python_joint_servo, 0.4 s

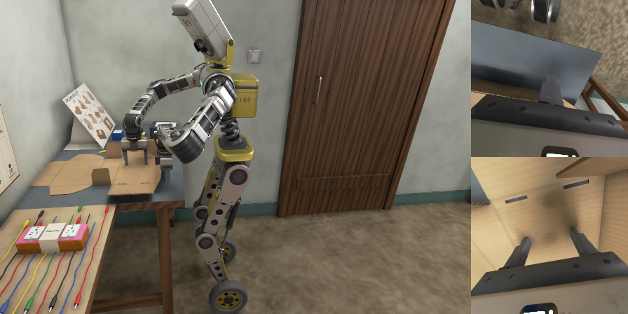R joints 69 17 -98 88 70 -76 -17, 414 -31 15, 0 0 -100, -100 -2 0, 77. L joints 53 60 -89 135 54 -82 79, 259 196 41, 1 0 -100, -2 100 0, 0. Torso joints 450. Base. Camera 193 1317 657, -17 -89 -41, -99 16 5
right.servo_j([1.211, 0.304, -1.703, 1.530, 1.228, -1.331, -0.298])
right.gripper.move(0.077)
left.servo_j([0.929, 1.042, -1.561, 2.355, 0.948, -1.425, 1.381])
left.gripper.move(0.000)
torso.move(0.450)
base.move(0.000, 0.000, 0.000)

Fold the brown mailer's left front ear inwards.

right.servo_j([1.196, 0.299, -1.713, 1.511, 1.218, -1.313, -0.305])
right.gripper.move(0.078)
left.servo_j([0.996, 0.998, -1.497, 2.148, 1.082, -1.401, 1.188])
